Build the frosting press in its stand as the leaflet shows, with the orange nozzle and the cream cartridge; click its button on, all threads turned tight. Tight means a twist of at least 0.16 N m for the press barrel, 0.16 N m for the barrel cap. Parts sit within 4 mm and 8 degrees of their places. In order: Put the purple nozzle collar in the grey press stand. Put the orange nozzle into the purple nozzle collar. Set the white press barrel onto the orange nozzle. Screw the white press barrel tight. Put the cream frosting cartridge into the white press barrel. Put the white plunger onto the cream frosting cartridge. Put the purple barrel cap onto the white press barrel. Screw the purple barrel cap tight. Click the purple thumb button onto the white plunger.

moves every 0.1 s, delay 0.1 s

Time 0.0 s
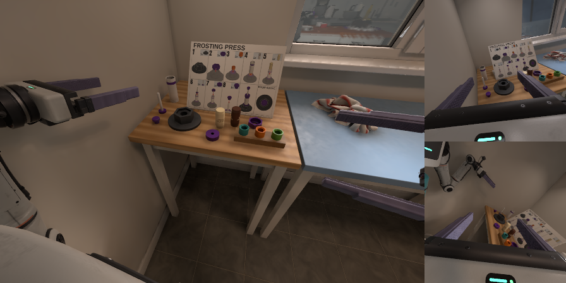C543 R552552302415515550540457581128e608592213 L434545350539522589591500460128e404602268

hold
R500497500 L500497500
R500490500e500491500 L500491500e500491500
R500482500e500482500 L500483500e501482499
R500477500e501477500 L500477500e499477501
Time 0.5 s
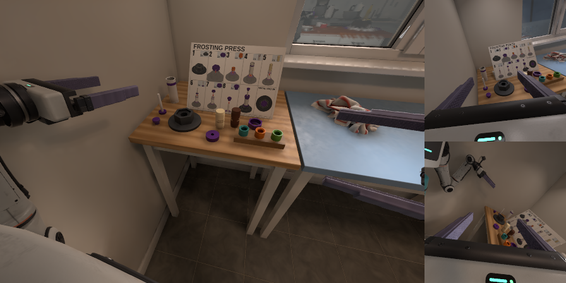C543 R552551302415515550540457581128e609592213 L434545350539522589591500460128e404602268

R500476500e502477502 L500475500e497476504
R500477500e501479501 L500477500e498477503
R500479500e500480500 L500479500e500480500
R500483500e499481498 L500482500e502482497
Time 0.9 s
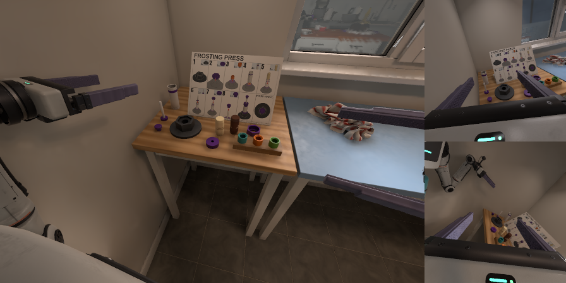C543 R552550302415515550540457581128e609591214 L434543350539522589591500460128e403601270

R500489500e497486496 L500489500e505488493
hold
hold
hold
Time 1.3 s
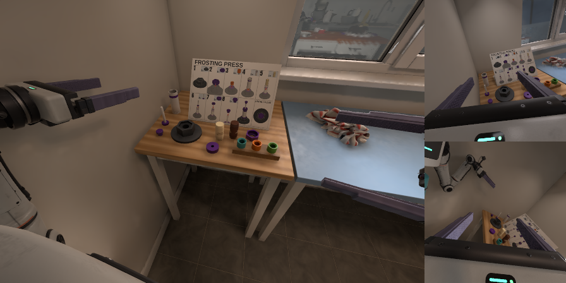C543 R552552302415515550540457581128e608592213 L434545350539522589591500460128e404602268

hold
hold
B500500498
B500500491
B500500481
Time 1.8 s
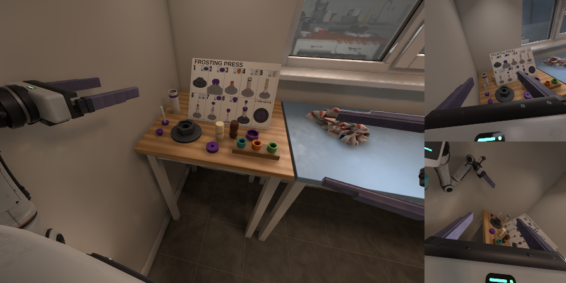C543 R552552302415515550540457581128e608592212 L434545350539522589591500460128e404602268

B500500470
R501500500 L501500500 B500500461
R501500499 B500500452
L501500500 B500500443
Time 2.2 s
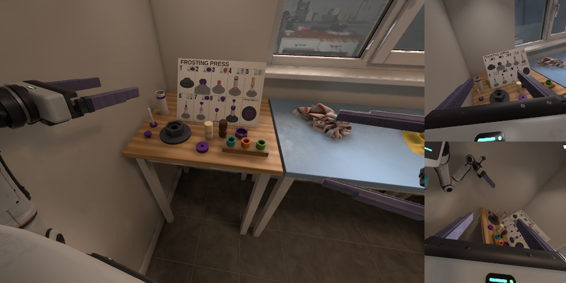C543 R553552302415515550540457581128e608592210 L434545350539522589591500459128e405602270

L501499500 B500500436
L501499500 B500500431
B500500427
R501500500 L500500500 B500500423
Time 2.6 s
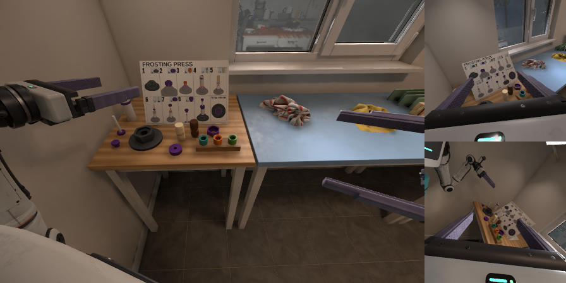C543 R553552302415515550540457581128e608592209 L435545350540522589591500459128e406602271

B500500421
R500500500 B500500422
L500500500 B500500424
B500500426
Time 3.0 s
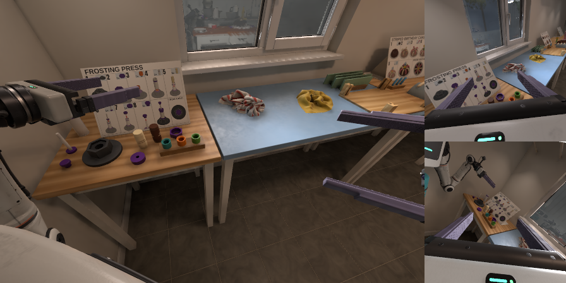C543 R553552302415515550540457581128e608592209 L435545350539522589591500460128e406602271

B500500430
B500500436
B500500443
B500500451
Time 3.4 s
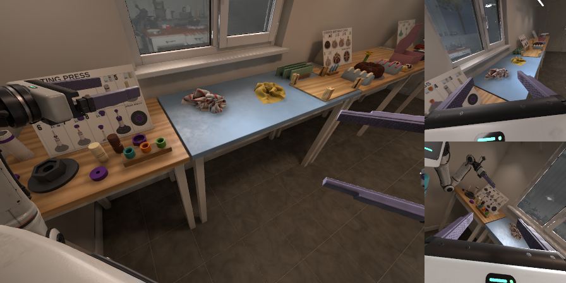C543 R553552302415515550540457581128e608592210 L435545350539522589591500460128e405602270

L499500499 B500500460
B500500470
R499500501 B500500480
L499500500 B500500491
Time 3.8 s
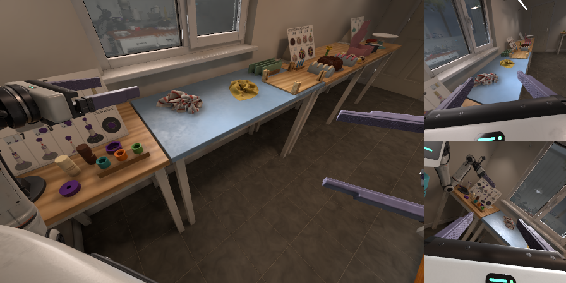C543 R553552302415515550540457581128e608592212 L435545350539522589591500460128e404602269

R499500501 B505500498
L499500500 B516500501
B531500500
B544500500
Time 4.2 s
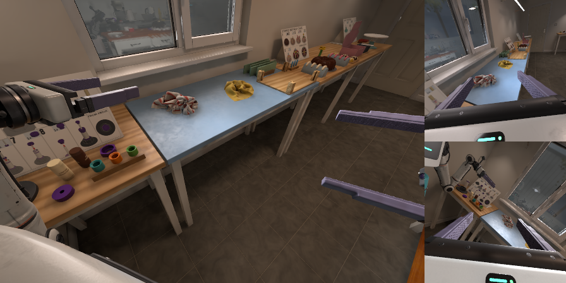C543 R552552303415515550540457581128e609593216 L434545350539522589591500460128e405602271

R501501502 B553500500
B558500500
B559500500
B556500500
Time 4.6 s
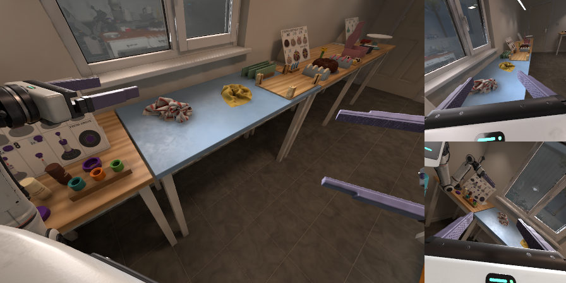C543 R552552302415515550540457581128e610592216 L434545350539522589591500460128e405602271

B548500500
B537500500
B524500500
B511500500
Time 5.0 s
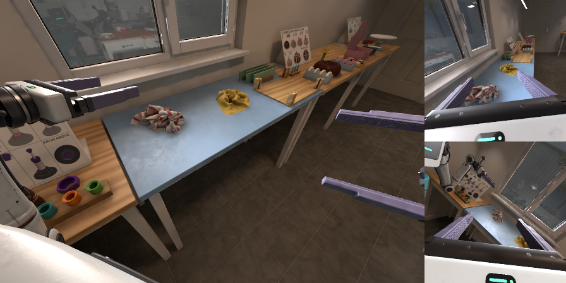C543 R552552302415515550540457581128e609592213 L434545350539523589591500460128e404602268

B501500505
B498500514
B499500526
L499501501 B500500537
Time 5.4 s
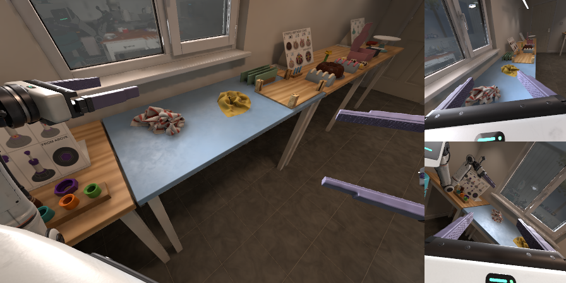C543 R552552302415515550540457581128e608592215 L434545350539522589591500460128e403602267

R499501501 L499501500 B501500547
B501500555
L499500500 B501500563
R500500501 B500500569
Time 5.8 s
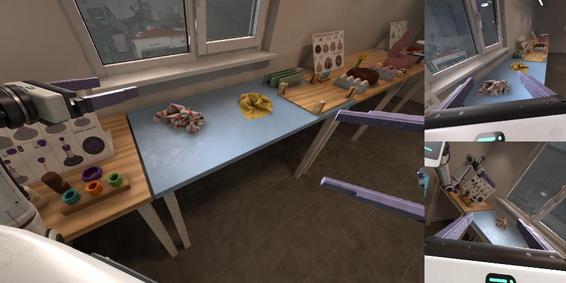C543 R552552302415515550540457581128e608592216 L434545350539522589591500460128e402602265

B500500573
B500500576
B500500577
L500500500 B500500577
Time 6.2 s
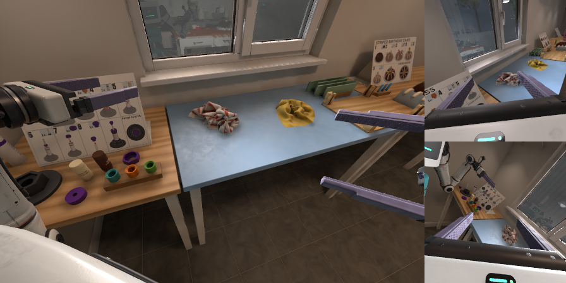C543 R552552303415515550540457581128e608592217 L434545350540522589591500459128e402602265

B500500575
B500500571
B500500565
B500500558
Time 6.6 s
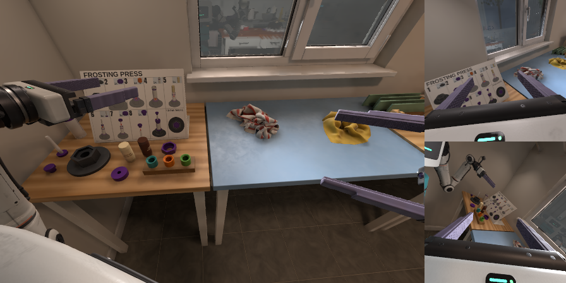C543 R552552303415515550540457581128e608592216 L434545350540522589591500459128e403602266

B500500549
B500500540
L501500500 B500500530
R501500499 B500500519
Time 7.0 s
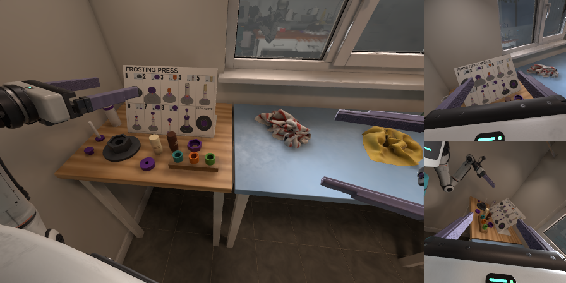C543 R552552303415515550540457581128e608592214 L434545350540522589591500459128e403602267

L501500500 B500500508
L502500500
hold
hold
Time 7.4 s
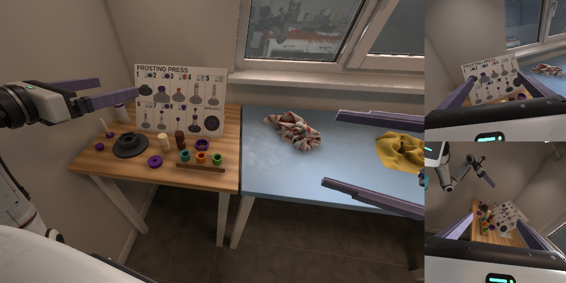C543 R552552302415515550540457581128e608592213 L434545350539522589591500460128e404602268

hold
L508510504498504502496
L518522508496508505489
L526534512493512508500
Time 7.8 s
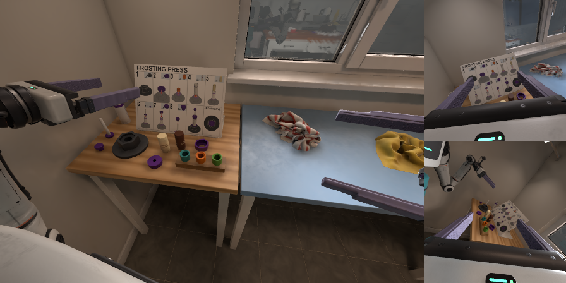C543 R552552302415515550540457581128e608592213 L437548351543525587590501456128e404602267

L531541515492515510482
L534544516491516510500
L534544515491516510493e496492513
L534544515491517511500e498491518
